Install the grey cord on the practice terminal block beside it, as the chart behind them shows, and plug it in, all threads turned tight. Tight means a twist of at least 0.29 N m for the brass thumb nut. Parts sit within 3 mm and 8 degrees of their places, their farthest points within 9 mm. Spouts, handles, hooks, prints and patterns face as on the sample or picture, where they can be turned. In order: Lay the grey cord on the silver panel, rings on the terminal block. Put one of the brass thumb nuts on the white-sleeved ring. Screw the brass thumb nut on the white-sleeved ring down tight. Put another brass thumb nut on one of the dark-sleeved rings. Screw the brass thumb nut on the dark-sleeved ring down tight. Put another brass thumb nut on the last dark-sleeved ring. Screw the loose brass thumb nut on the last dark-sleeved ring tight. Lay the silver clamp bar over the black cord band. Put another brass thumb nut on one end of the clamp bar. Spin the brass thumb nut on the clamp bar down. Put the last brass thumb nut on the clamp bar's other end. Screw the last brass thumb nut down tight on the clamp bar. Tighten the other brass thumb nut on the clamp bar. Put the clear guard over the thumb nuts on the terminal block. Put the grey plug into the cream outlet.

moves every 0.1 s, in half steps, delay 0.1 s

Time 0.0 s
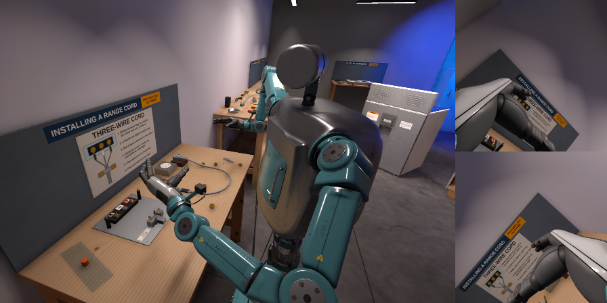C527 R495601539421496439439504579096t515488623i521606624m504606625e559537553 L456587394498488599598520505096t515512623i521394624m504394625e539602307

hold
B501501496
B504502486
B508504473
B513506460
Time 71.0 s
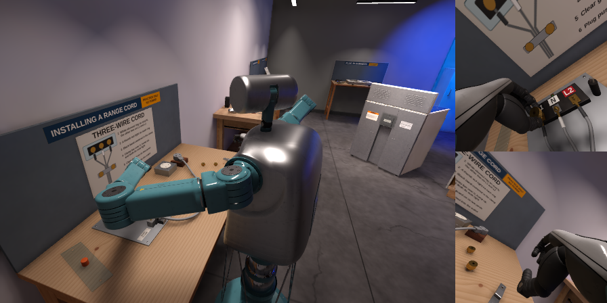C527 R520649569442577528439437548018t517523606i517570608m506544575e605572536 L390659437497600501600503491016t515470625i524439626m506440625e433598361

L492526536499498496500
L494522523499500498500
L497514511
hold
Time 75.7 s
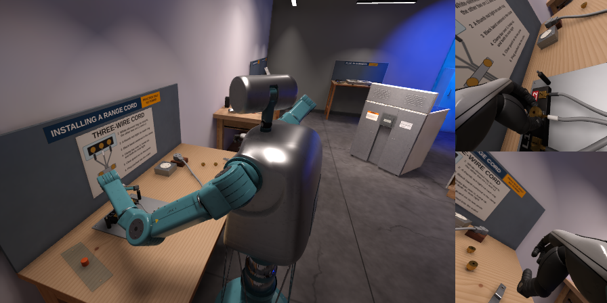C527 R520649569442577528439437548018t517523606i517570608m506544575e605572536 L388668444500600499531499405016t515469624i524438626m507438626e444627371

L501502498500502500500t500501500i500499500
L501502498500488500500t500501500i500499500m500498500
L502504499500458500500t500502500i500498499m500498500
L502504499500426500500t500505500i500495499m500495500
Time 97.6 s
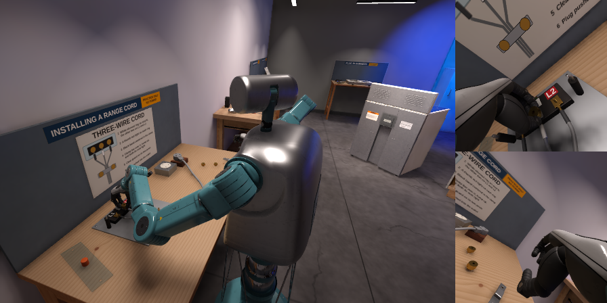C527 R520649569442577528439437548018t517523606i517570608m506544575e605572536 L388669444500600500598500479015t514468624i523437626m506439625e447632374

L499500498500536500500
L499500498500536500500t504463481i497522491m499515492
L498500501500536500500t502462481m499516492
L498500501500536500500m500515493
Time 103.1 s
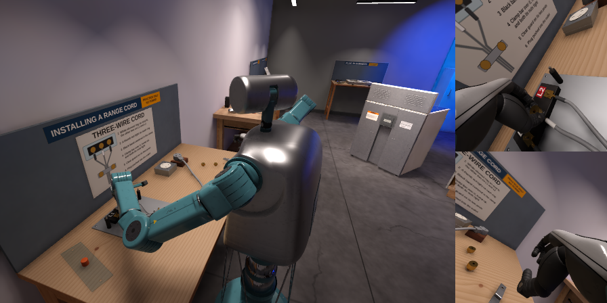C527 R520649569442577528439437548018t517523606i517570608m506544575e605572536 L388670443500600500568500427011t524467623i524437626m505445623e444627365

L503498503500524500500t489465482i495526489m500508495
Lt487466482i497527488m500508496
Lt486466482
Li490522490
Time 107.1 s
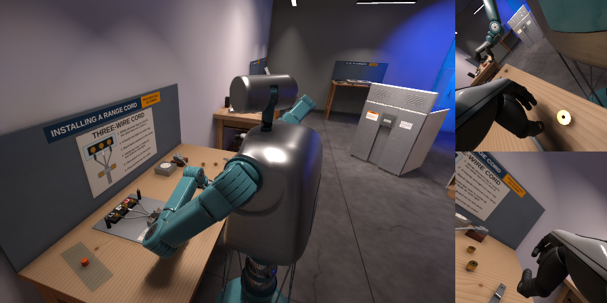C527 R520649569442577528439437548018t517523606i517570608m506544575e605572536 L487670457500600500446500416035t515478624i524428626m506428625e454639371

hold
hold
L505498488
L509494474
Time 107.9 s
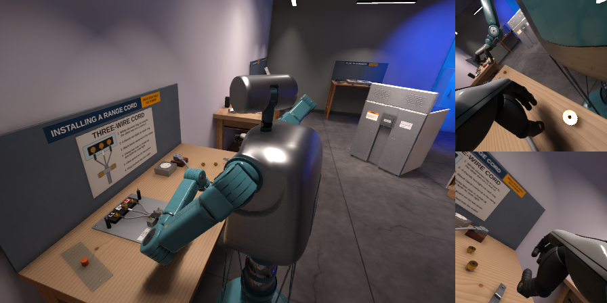C527 R520649569442577528439437548018t517523606i517570608m506544575e605572536 L490669450500600500446500416035t515478624i524428626m506428625e454640366

L515506466
L516508468
L510506478
L504504493
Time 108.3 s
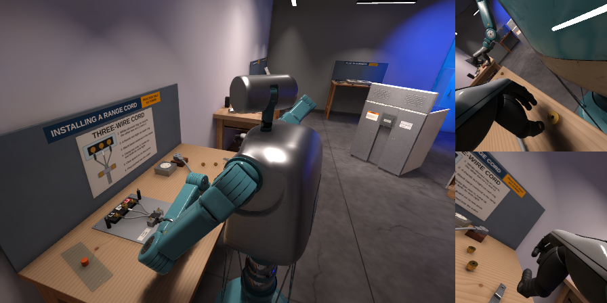C527 R520649569442577528439437548018t517523606i517570608m506544575e605572536 L493670443500600500446500416035t515478624i524428626m506428625e455640359

hold
hold
L493496510
L488492516
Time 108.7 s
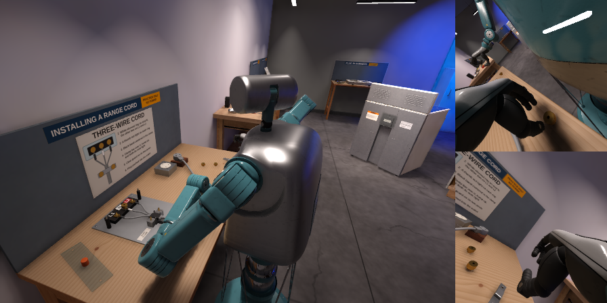C527 R520649569442577528439437548018t517523606i517570608m506544575e605572536 L494670442500600500446500416035t515478624i524428626m506428625e456640358

L495494504
L508498483
L516504468
L518506468
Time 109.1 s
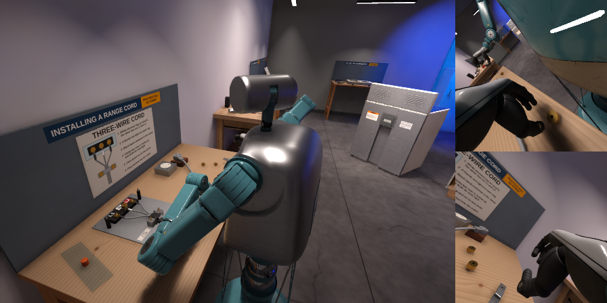C527 R520649569442577528439437548018t517523606i517570608m506544575e605572536 L493669442500600500446500416035t515478624i524428626m506428625e455640358

L511506480
hold
hold
hold
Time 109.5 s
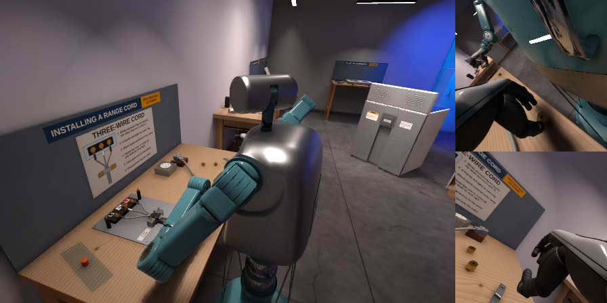C527 R520649569442577528439437548018t517523606i517570608m506544575e605572536 L495670438500600500446500416035t515478624i524428626m506428625e456640354

L500506500
L502512499
L501516498
L499518498
L499520498
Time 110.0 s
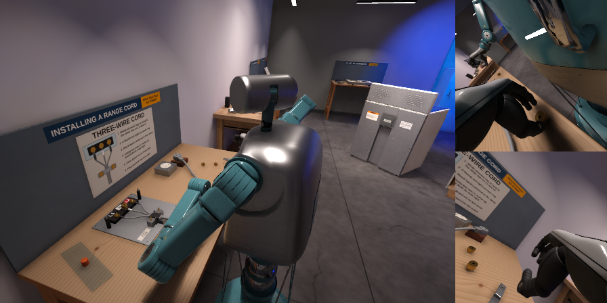C527 R520649569442577528439437548018t517523606i517570608m506544575e605572536 L495672438500600500446500416035t515478624i524428626m506428625e457640353

L500520500
L500516500
L500512500
L500508500
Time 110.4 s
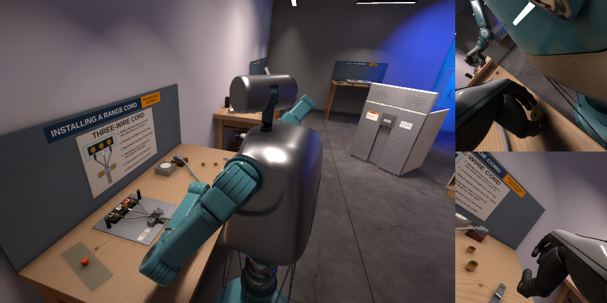C527 R520649569442577528439437548018t517523606i517570608m506544575e605572536 L495676438500600500446500416035t515478624i524428626m506428625e458641352

hold
hold
Lt500498500i500504500m500503500
Lt500495500i500506500m500505500
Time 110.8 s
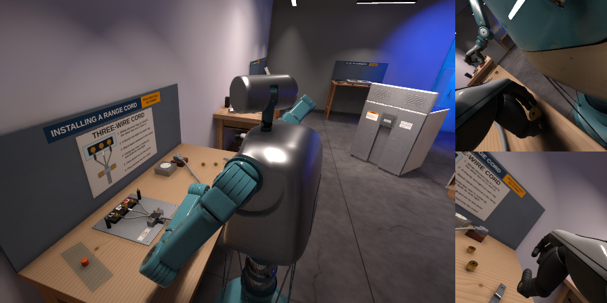C527 R520649569442577528439437548018t517523606i517570608m506544575e605572536 L495677437500600500446500416034t515478624i524429626m506429625e459641352

Li500506500m500505500
Lt500496500i500506500m500505500
Lt500496500i500506500m500505500
Lt500496500i500506500m500505500
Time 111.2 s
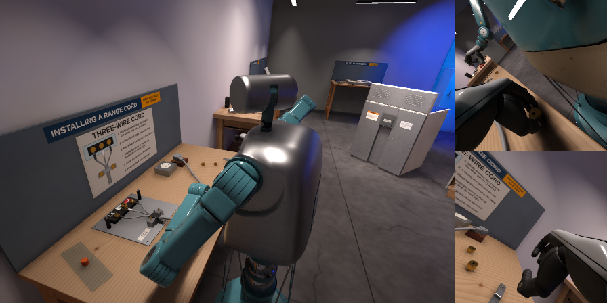C527 R520649569442577528439437548018t517523606i517570608m506544575e605572536 L495677437500600500446500416023t515473624i524436626m506435625e459641352

Lt500496500i500507500m500505500
Lt500499499i500502499m500501499
Lt501493498i499504498m500503498
Lt501486496i498505497m500505497
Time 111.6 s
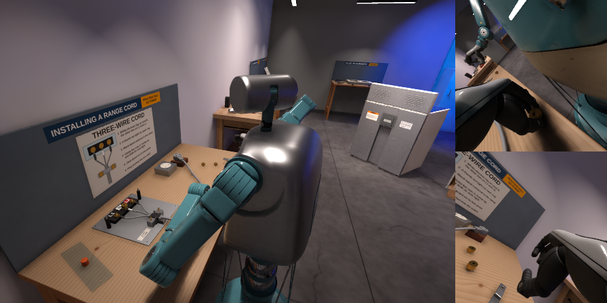C527 R520649569442577528439437548018t517523606i517570608m506544575e605572536 L495677438500600500446500416019t515473625i524440626m506438625e459641352

Lt502483495i498507497m500506497
Li499508498
Lm500506498
hold
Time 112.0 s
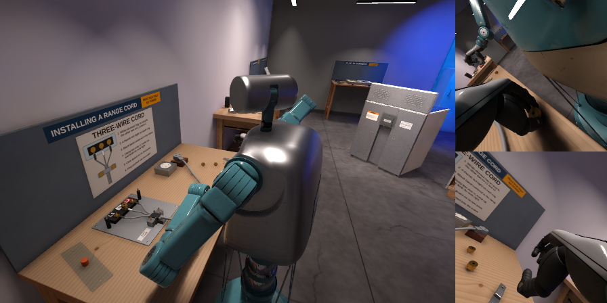C527 R520649569442577528439437548018t517523606i517570608m506544575e605572536 L495677438500600500446500416016t515470624i524440626m506438625e459641352

Lt501486496
L499498502
L495484510
L490470515
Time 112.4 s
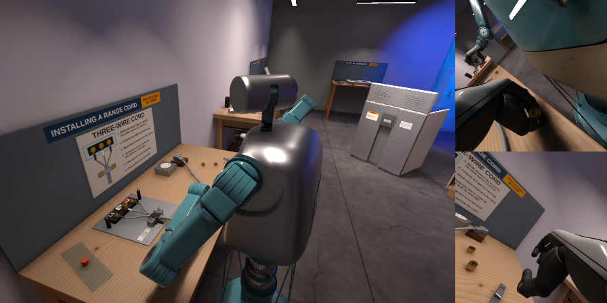C527 R520649569442577528439437548018t517523606i517570608m506544575e605572536 L495677438500600500446500416016t515470624i525440626m507438625e459641352

L491456513
L495446506
L501440502
L502438499
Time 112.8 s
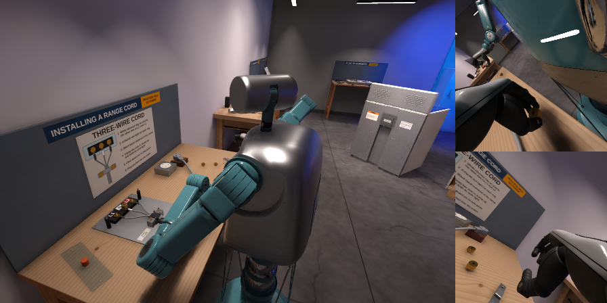C527 R520649569442577528439437548018t517523606i517570608m506544575e605572536 L494667440500600500446500416016t515470624i525440626m507438625e455639356

L501440498
L502442493
L505450490
L509462487
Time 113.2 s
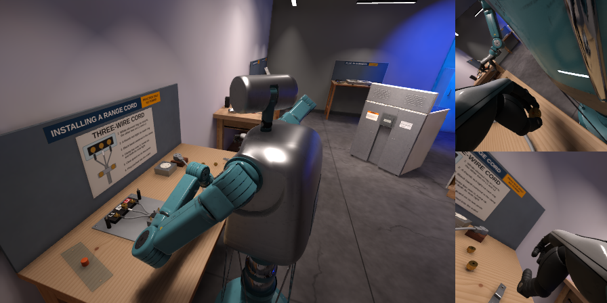C527 R520649569442577528439437548018t517523606i517570608m506544575e605572536 L494654439500600500446500416016t515470624i525440626m507438625e451636361

L505478490
Lt503486496i498509497m499507497
L500500500
hold
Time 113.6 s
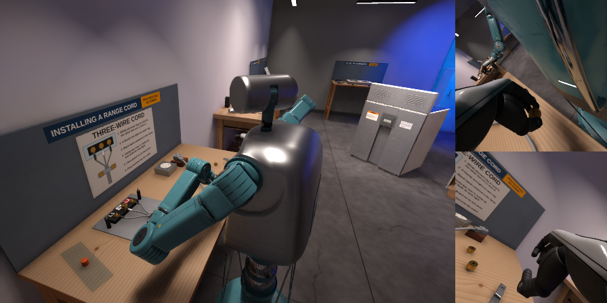C527 R520649569442577528439437548018t517523606i517570608m506544575e605572536 L495651437500600500446500416016t515470624i525440626m506438625e449634362

hold
hold
B500497498
B502489493
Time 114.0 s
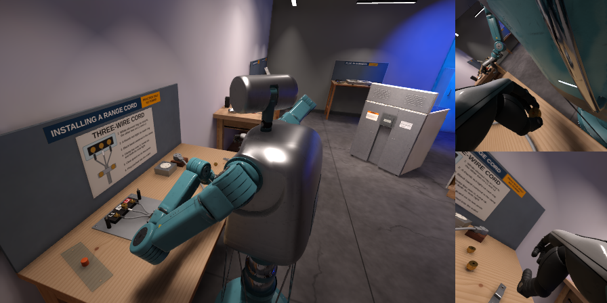C527 R520649569442577528439437548018t517523606i517570608m506544575e605572536 L495651438500600500446500416016t516470624i525440626m506439625e449634362

B504478485
B506467478
B507457471
B508449465
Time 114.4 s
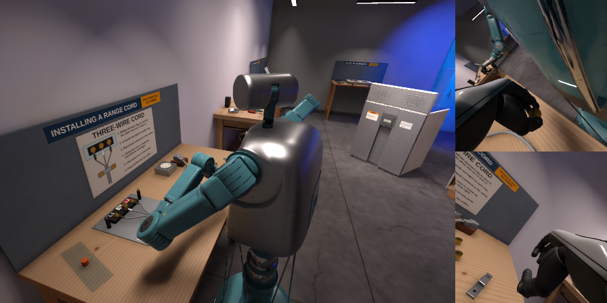C527 R531649581444577531442437551018t517523606i517570608m506544575e613572542 L500651451500600500441500419016t516470624i525440626m506439625e450634375

B509442461
B510438458
B510436456
B510436456
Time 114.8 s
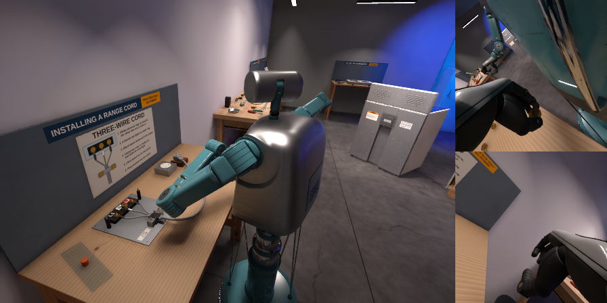C527 R560649606448577538449437558018t517523606i517570608m506544575e635572557 L513651481500600500432500427016t516470624i525440626m506439625e454634410

B509439458
B508444461
B508450466
B507458471
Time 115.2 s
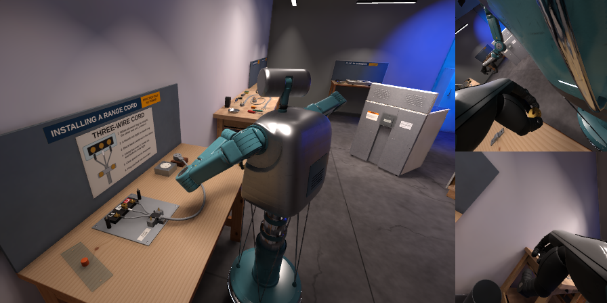C527 R594649628453577544457437564018t517523606i517570608m506544575e662572570 L531651510500600500423500436016t516470624i525440626m506439625e463634448

B506467478
Lt501486496i497509496m500506498 B504478485
B502490493
hold
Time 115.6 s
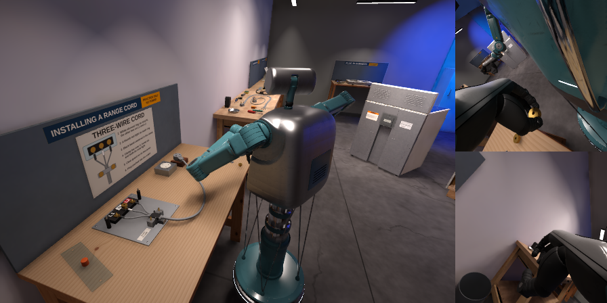C527 R611649638456577546461437567018t517523606i517570608m506544575e677572576 L541651524500600500419500441016t516470624i524440625m506439625e471634468

hold
hold
hold
hold
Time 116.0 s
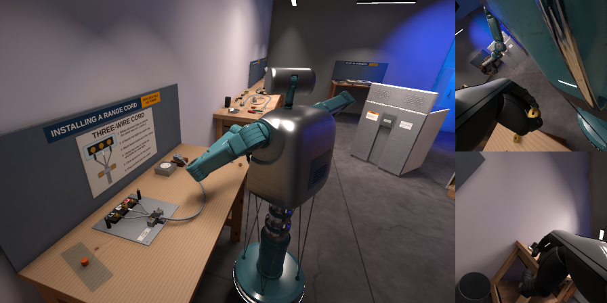C527 R610649637456577547460437567018t517523606i517570608m506544575e678572576 L540651523500600500419500441016t516470624i523440625m506439625e471634469

hold
L465500514500488500500
L427502529500476500500
L389504526500464500500
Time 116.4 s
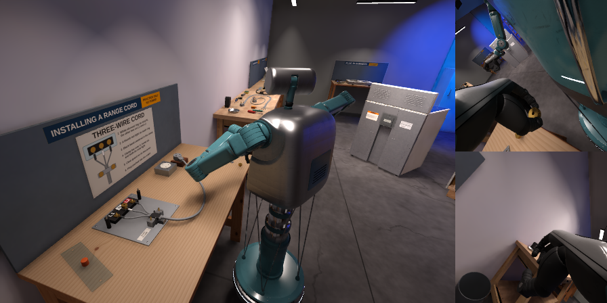C527 R610649637456577547460437567018t517523606i517570608m506544575e678572576 L536651525500600500423500436016t516470624i523440625m506439625e470633467

L364506510500458500500
L343506489500454500500
L335506471500452500500t500486496i499509497
L336506450501450502500
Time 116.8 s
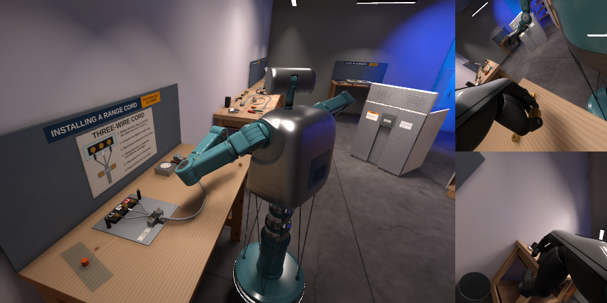C527 R610649637456577547460437567018t517523606i517570608m506544575e678572576 L506652526501600500446500416016t515470624i523440625m506439625e463626448

L342506435501450502500
L354504421498450501500
L367504416498450501500
L387506412499452502500
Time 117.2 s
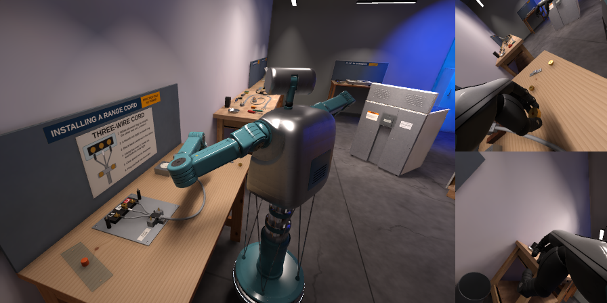C527 R610649637456577547460437567018t517523606i517570608m506544575e678572576 L474653512501600500480500402016t514470624i524440625m506438625e463608420

L405506411501452502500
L421504415501450502500
L433504419498450501500
L437504427498452501500e527428486
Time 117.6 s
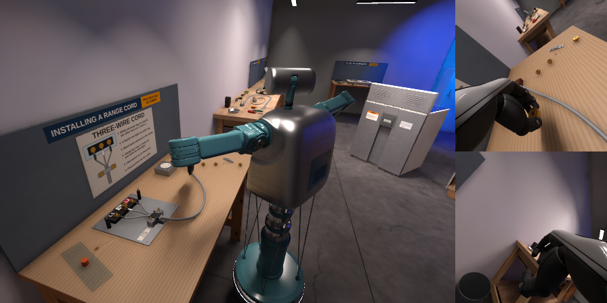C527 R610649637456577547460437567018t517523606i517570608m506544575e678572576 L454654494500600500516500401016t514470624i524440625m506438625e468580406

L437504433500452500500e525454486
L432504438501450502500
L427506442500450500500
L424506447500450500500
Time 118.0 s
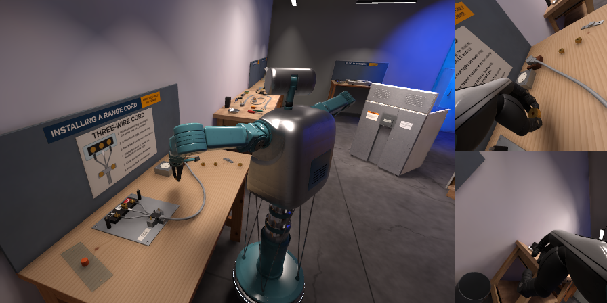C527 R610649637456577547460437567018t517523606i517570608m506544575e678572576 L440655480500600500549500413016t514470624i524440625m506438625e474568403

L422506448498450501500t503486496
L413504450498450501500
L402504449498450501500
L396504449500452500500
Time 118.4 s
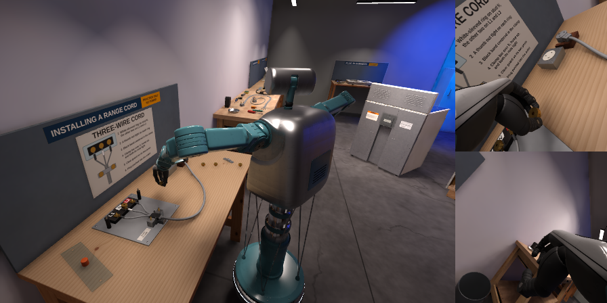C527 R610649637456577547460437567018t517523606i517570608m506544575e678572576 L423656469500600500577500437016t515470624i524440625m506439625e475570402

L396506451501452502500
L404510455499456502500
L416516460498462501500
L435522469500472500500
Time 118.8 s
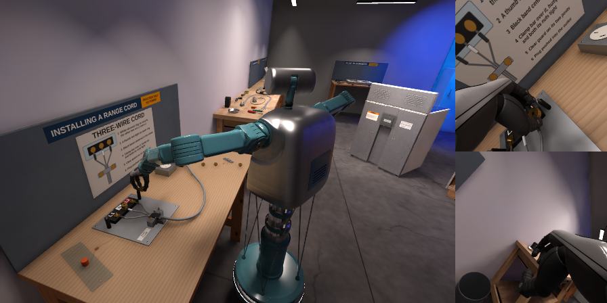C527 R610649637456577547460437567018t517523606i517570608m506544575e678572576 L402658460500600500594500465016t515470624i524440625m506439625e471577404

L452528478501482502500
L468528489499490502500
L481524493
L491514496
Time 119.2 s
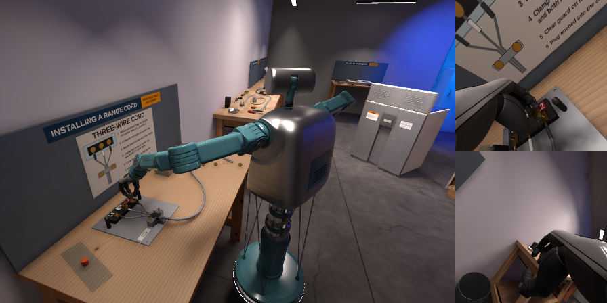C527 R610649637456577547460437567018t517523606i517570608m506544575e678572576 L392664455500600500597500477016t515470624i524440625m506439625e468586407

hold
hold
hold
L501500502
L501502504
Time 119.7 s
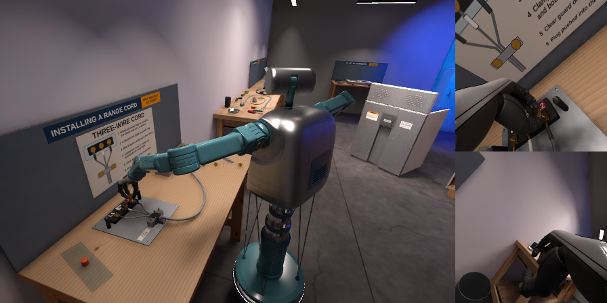C527 R610649637456577547460437567018t517523606i517570608m506544575e678572576 L391665455500600500597500477016t515470624i524440625m506439625e467588407

L503504503500504500500
L503506503500510500500
L502508501500518500500
L501508502500524500500
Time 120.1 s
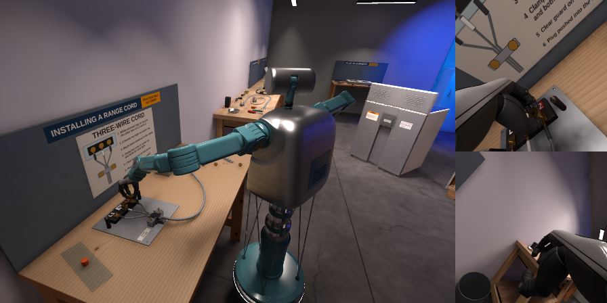C527 R610649637456577547460437567018t517523606i517570608m506544575e678572576 L392666456500600500596500472016t515470624i524440625m506439625e467588407

L500508500500530500500
L500508500501536498500
L499506498500536500500
L499506498500534500500
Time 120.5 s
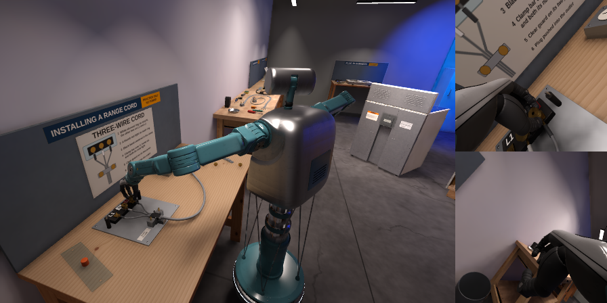C527 R610649637456577547460437567018t517523606i517570608m506544575e678572576 L392667456501600500587500451016t515470624i524440625m506439625e467588408

L500504500500530500500
L500504500500524500500
L500500500501514502500
hold
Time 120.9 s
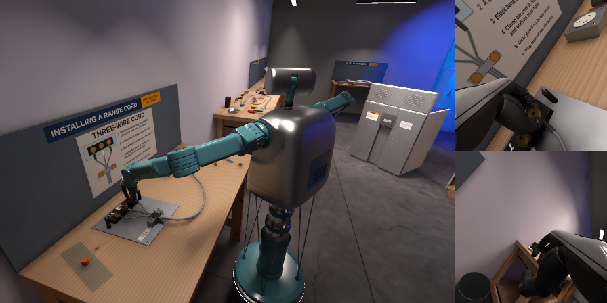C527 R610649637456577547460437567018t517523606i517570608m506544575e678572576 L392668456500600500576500435016t516470624i524440625m506439625e467590408

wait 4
L501500498t500485496
hold
hold
L501500498498524499500t500483495i497511497m500508497
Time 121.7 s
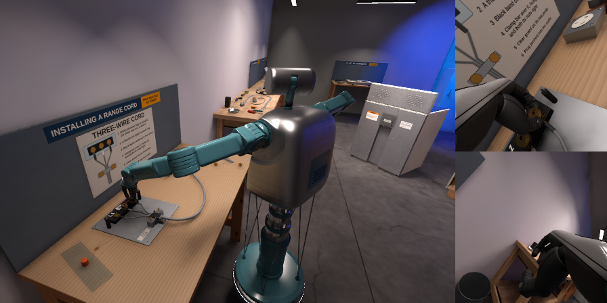C527 R610649637456577547460437567018t517523606i517570608m506544575e678572576 L392668456499600500576501435016t516470624i524440625m506439625e467590408

L501500496498550499500t501477492i497514495m500511495
L499500498500564500500i497515494
L497500497500572500500
L499500498500566500500t500486496i498509497m500507497
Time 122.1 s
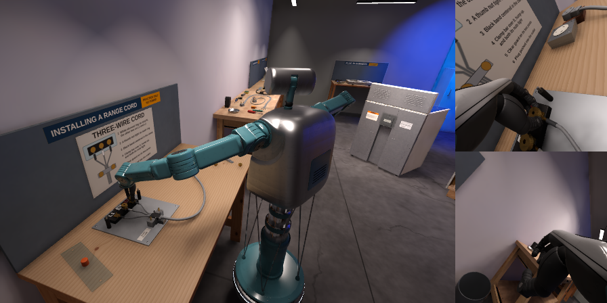C527 R610649637456577547460437567018t517523606i517570608m506544575e678572576 L392668456500600500554500416015t516469624i524440626m506439625e465595411

L499500498500538500500t500497499i499501500m500501500
L499502498500510500500t500501500i500499500m500499500
L499502498500496500500t500501500i500498500m500498500
L499502498500478500500t500502500i500498500m500498500
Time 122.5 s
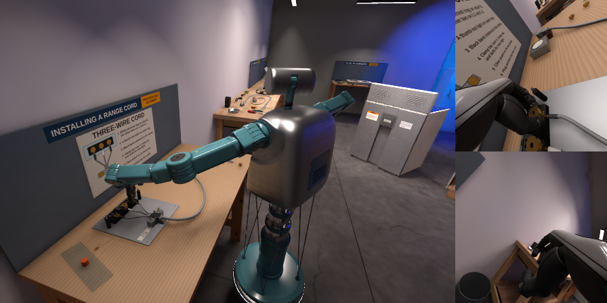C527 R610649637456577547460437567018t517523606i517570608m506544575e678572576 L392668456500600500527500404018t516470624i524438626m506437626e462602418

L499502498500448500500t500502500i499498500m500498500
L501500498500428500500t500508500i500491500m500493500
L502500499500432500500t499507500i499490499m500492500
L501500504500440500500m500494500
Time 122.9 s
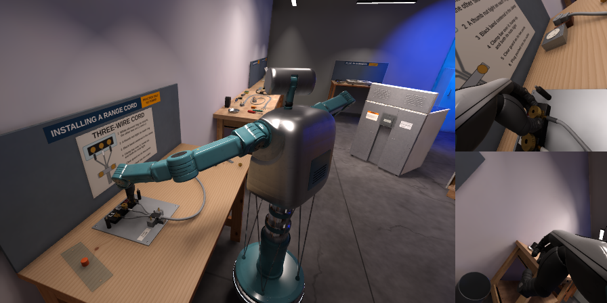C527 R610649637456577547460437567018t517523606i517570608m506544575e678572576 L392669455500600499557499418025t516473624i524433626m506433626e465595411

L501500504500444500500i499498499
L501498502502446499500i500501500
L501500502502448499500
L499500502501448502500
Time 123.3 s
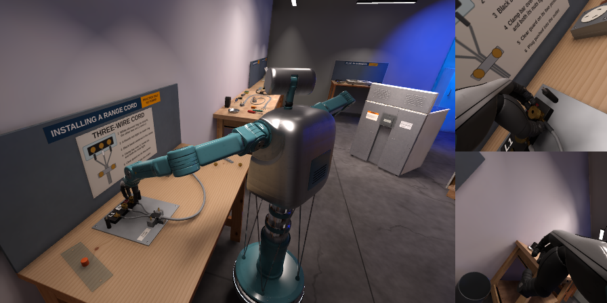C527 R610649637456577547460437567018t517523606i517570608m506544575e678572576 L392669455501600499585499447036t515478624i524427625m506428626e467589408

L498498501501462502500
hold
hold
hold
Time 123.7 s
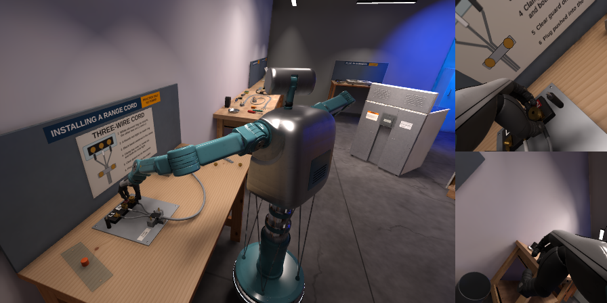C527 R610649637456577547460437567018t517523606i517570608m506544575e678572576 L392668456500600500596500471036t515479624i524427625m506428626e467589408

L487500504
L474500505
L472500496
L474498483
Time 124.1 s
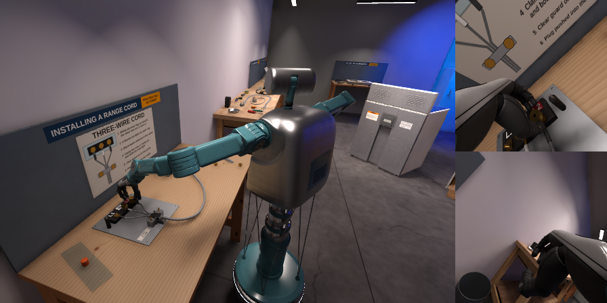C527 R610649637456577547460437567018t517523606i517570608m506544575e678572576 L390668456500600500596500470037t515480624i524427625m506428626e466592409

L466500485t499495500
L458500500t499493500
L465500523t500492500e482532532
L478500540t502492499
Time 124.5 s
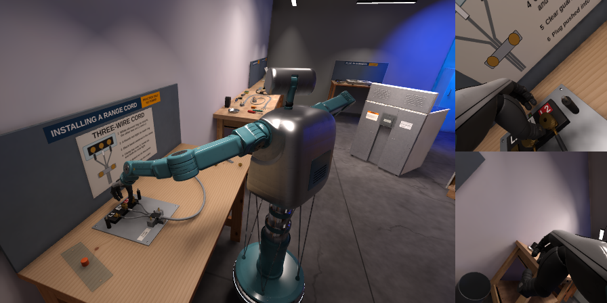C527 R610649637456577547460437567018t517523606i517570608m506544575e678572576 L383668454500600500596500470041t513483625i524427625m506428626e465596412

L504498543t503493499
L530502533t504497500
L540500509t501502500
L536502489
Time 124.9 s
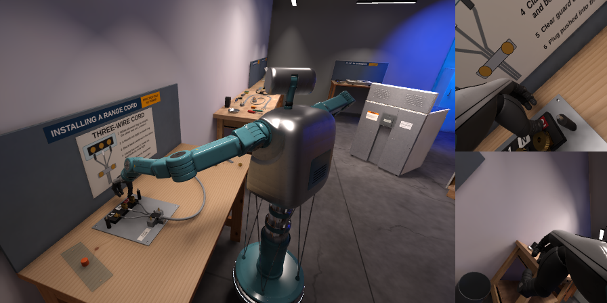C527 R610649637456577547460437567018t517523606i517570608m506544575e678572576 L383668462500600500595500470032t515474624i524427625m506428626e463598415

L523502472t499506501
L510502464t497508501
L495502462t495508501
L481502462t491507500
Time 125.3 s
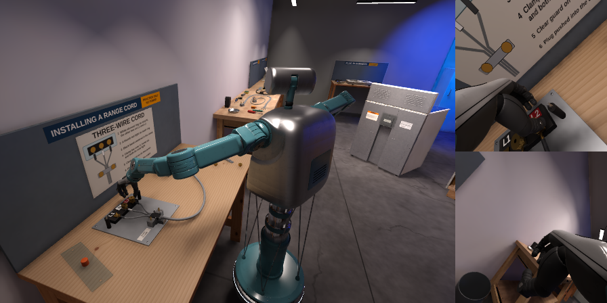C527 R610649637456577547461437567018t517523606i517570608m506544575e678572576 L389668459500600501595500470033t522476624i524427625m506428626e466593410

L466502475t489501500
L457500496t491495499
L462500521t496494499
L480500537t501495500
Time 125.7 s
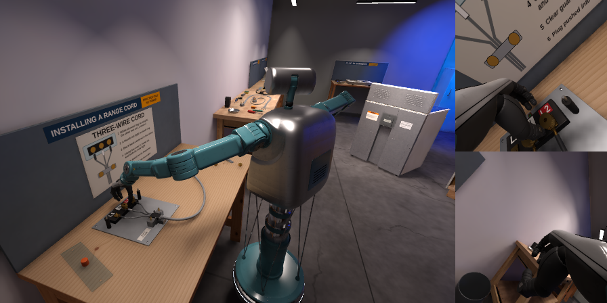C527 R610649637456577547460437566018t517523606i517570608m506544575e678572576 L383668454500600500596500471041t512483625i524427625m506428626e465596412

L507500540t504497500
L528500533t507498501
L541502513t507501501
L541504490t506505501
